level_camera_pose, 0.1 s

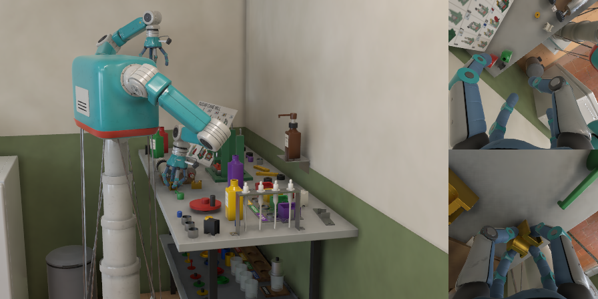R -208 627 2274, -21 98 -6, -95 -21 -25, 24, tips 0 -18 122, 19 0 122, 0 19 122, -18 0 121. L -337 170 2770, 0 100 0, 36 0 -93, 26, tips 0 20 123, 65 0 123, 0 -20 123, -66 0 123. Base. Camera 646, 0 21 98, 100 0 0
R448657818479598494405479475024t500500500i500500500m500500500r500500500 L416542943500600500536500407026t500500500i500500500m500500500r500500500 B500500500

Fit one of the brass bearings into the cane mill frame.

R448655819479598494405479475009t500525483i464500473m500465474r533500476 Li499500500m500500501r501500500
